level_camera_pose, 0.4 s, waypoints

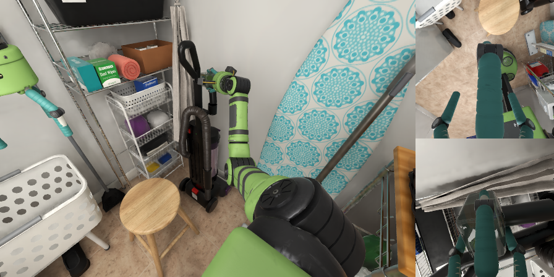R 23 283 748, -36 24 90, 43 90 -7, 72. L -322 201 258, 0 100 0, 64 0 77, 102. Camera 1224, 0 64 77, 100 0 0
R506571437464524590543590493072 L419550315500600500564500577102

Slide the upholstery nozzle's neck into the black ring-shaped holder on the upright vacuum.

R505572438464524590543590493057 L419550314
